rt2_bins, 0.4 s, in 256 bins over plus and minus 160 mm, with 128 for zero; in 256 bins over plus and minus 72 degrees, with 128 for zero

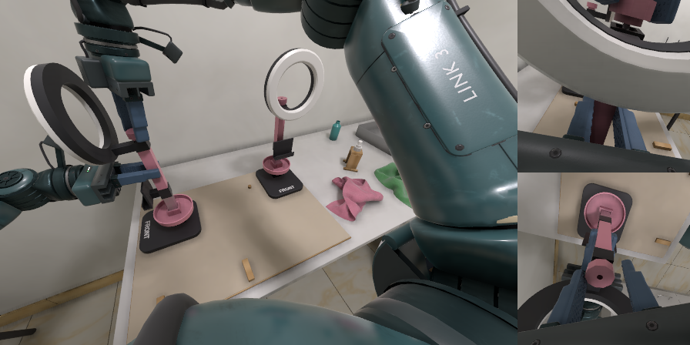R 479 60 316, -1 18 -98, -89 -45 -7, 42. L 483 63 217, 1 -99 -11, -100 -1 0, 21. Base. Head -24 40. Camera 107 -34 465, 70 -31 -64, -40 -92 0

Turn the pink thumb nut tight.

0 128 127 128 123 113 217 158 128 128 128 128 128 128 255 128 128 128 128 128
